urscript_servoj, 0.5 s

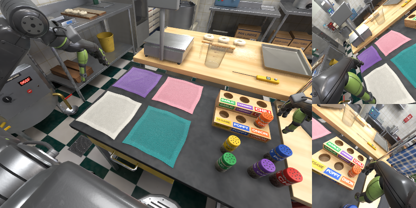R joints 78 59 -76 103 -122 68 -132, 550 -283 998, 1 0 -100, 100 -2 1, 64, tips 15 7 125, 24 86 125, 7 86 125, -10 41 66, -21 39 59. L joints -1 80 35 121 81 -91 25, 380 415 1128, 0 0 -100, -100 0 0, 96, tips 15 12 123, 21 -106 124, 4 -106 125, -13 -107 122, -28 -104 102. Torso joints 444. Base. Head 25 48. Camera 94 34 1411, 61 28 -74, 42 -91 0
servoj([1.3648, 1.0347, -1.3291, 1.8036, -2.1306, 1.1941, -2.3021]) # right
rq_move(85) # right
set_thumb([0.015, 0.007, 0.125]) # right
set_index([0.024, 0.086, 0.125]) # right
set_middle([0.007, 0.086, 0.125]) # right
set_ring([-0.010, 0.041, 0.066]) # right
set_little([-0.021, 0.039, 0.059]) # right
servoj([-0.0228, 1.3948, 0.6132, 2.1056, 1.4212, -1.5869, 0.4287]) # left
rq_move(0) # left
set_thumb([0.015, 0.012, 0.123]) # left
set_index([0.021, -0.106, 0.124]) # left
set_middle([0.004, -0.106, 0.125]) # left
set_ring([-0.013, -0.107, 0.122]) # left
set_little([-0.028, -0.104, 0.102]) # left
set_torso([0.444])
set_base([0.000, 0.000, 0.0000])
set_head([0.4359, 0.8381])

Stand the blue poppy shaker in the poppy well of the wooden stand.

servoj([1.3075, 1.2726, -1.3157, 2.0571, -2.1221, 1.1641, -2.2598]) # right
set_little([-0.021, 0.039, 0.060]) # right
servoj([-0.0238, 1.3985, 0.6093, 2.1035, 1.4215, -1.5824, 0.4293]) # left
